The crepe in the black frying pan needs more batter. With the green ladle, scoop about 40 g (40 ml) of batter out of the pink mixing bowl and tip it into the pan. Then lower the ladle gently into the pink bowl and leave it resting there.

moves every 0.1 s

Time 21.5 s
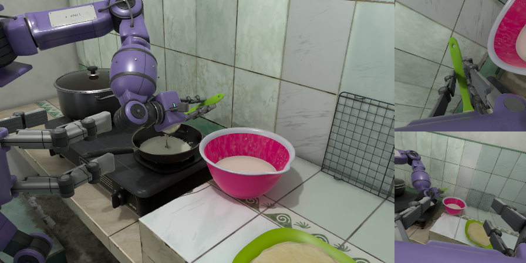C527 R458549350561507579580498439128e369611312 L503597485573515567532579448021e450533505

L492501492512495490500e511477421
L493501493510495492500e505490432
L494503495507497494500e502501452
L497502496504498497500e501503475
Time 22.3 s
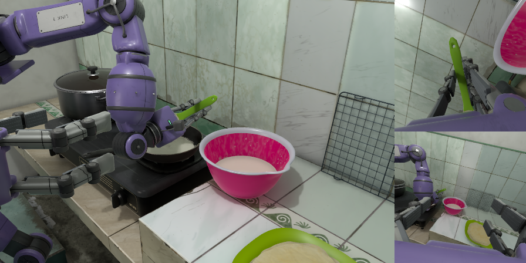C527 R458549350561507579580498439128e369611312 L500597481569489572549580465021e453528473

hold
hold
hold
hold
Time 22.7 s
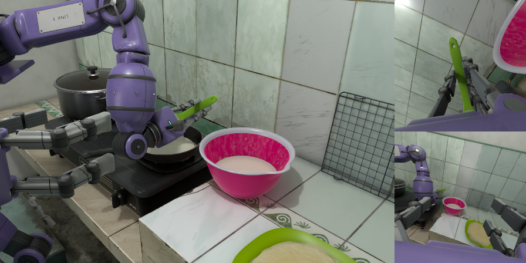C527 R458549350561507579580498439128e369611312 L499597481569489572549580465021e453528473

hold
hold
hold
hold
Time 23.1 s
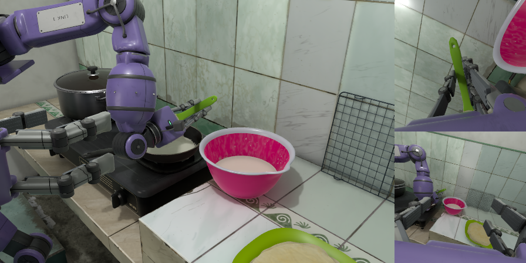C527 R458549350561507579580498439128e369611312 L499598481569489572548580465021e453528473

hold
hold
hold
hold
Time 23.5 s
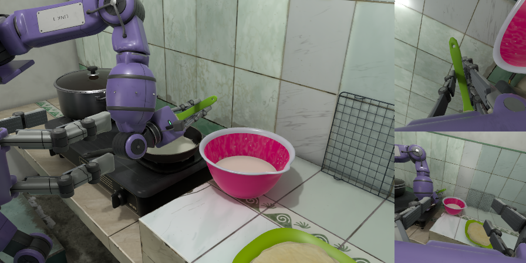C527 R458549350561507579580498439128e369611312 L499598481569489572548580465021e453528473

hold
hold
hold
hold
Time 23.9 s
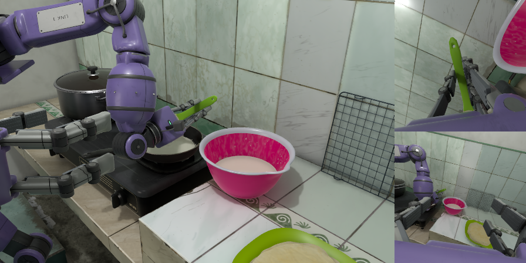C527 R458549350561507579580498439128e369611312 L499598481569489572548580465021e453528473

hold
hold
hold
hold
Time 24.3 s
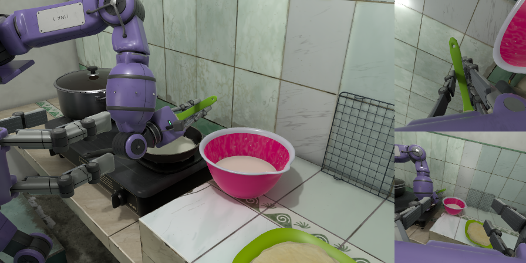C527 R458549350561507579580498439128e369611312 L499598481569489572548580465021e453528473

hold
hold
hold
hold
